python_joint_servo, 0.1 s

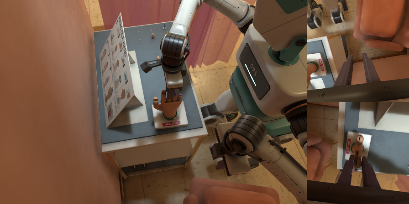R joints 128 6 -106 72 -51 93 65, 458 -3 995, 0 0 -100, -7 -100 0, 21. L joints 135 57 -100 105 121 -110 -132, 370 283 1020, -1 1 -100, 6 100 1, 25. Torso joints 216. Base. Camera 594 402 1742, -8 -45 -89, -98 20 -1
right.servo_j([2.229, 0.113, -1.847, 1.249, -0.892, 1.621, 1.129])
right.gripper.move(0.021)
left.servo_j([2.348, 0.991, -1.749, 1.836, 2.119, -1.922, -2.301])
left.gripper.move(0.025)
torso.move(0.216)
base.move(0.000, 0.000, 0.000)

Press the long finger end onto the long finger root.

right.servo_j([2.231, 0.109, -1.847, 1.240, -0.890, 1.629, 1.125])
right.gripper.move(0.033)
left.servo_j([2.346, 0.991, -1.749, 1.836, 2.118, -1.920, -2.301])
